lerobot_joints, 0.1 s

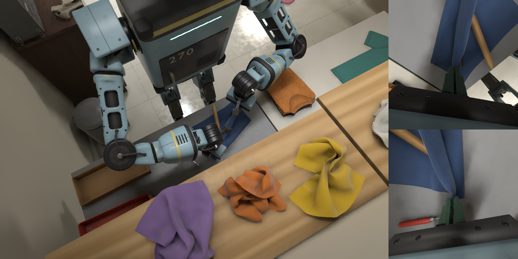R joints 75 27 -97 104 61 -78 -34, 363 -84 52, 0 0 -100, 90 44 0, 5. L joints 41 32 -66 129 41 -107 15, 255 115 85, 0 0 -100, -89 -46 0, 2. Torso joints 498. Base. Camera 610 -234 1045, -35 13 -93, 47 88 -6
{"right_j1.pos": 75.3, "right_j2.pos": 26.8, "right_j3.pos": -97.2, "right_j4.pos": 104.4, "right_j5.pos": 61.2, "right_j6.pos": -78.1, "right_j7.pos": -33.8, "right_grip.pos": 4, "left_j1.pos": 40.7, "left_j2.pos": 31.9, "left_j3.pos": -66.2, "left_j4.pos": 129.1, "left_j5.pos": 40.6, "left_j6.pos": -106.9, "left_j7.pos": 15.3, "left_grip.pos": 2, "t1.pos": 498.3, "forward.pos": 0.0, "left.pos": 0.0, "turn_left.pos": 0.0}

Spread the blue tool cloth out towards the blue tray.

{"right_j1.pos": 75.6, "right_j2.pos": 26.5, "right_j3.pos": -96.4, "right_j4.pos": 103.0, "right_j5.pos": 62.0, "right_j6.pos": -78.3, "right_j7.pos": -32.9, "right_grip.pos": 5, "left_j1.pos": 45.7, "left_j2.pos": 34.0, "left_j3.pos": -67.5, "left_j4.pos": 127.0, "left_j5.pos": 45.0, "left_j6.pos": -104.0, "left_j7.pos": 12.0, "left_grip.pos": 3, "t1.pos": 498.2, "forward.pos": -0.2, "left.pos": 0.0, "turn_left.pos": 0.0}
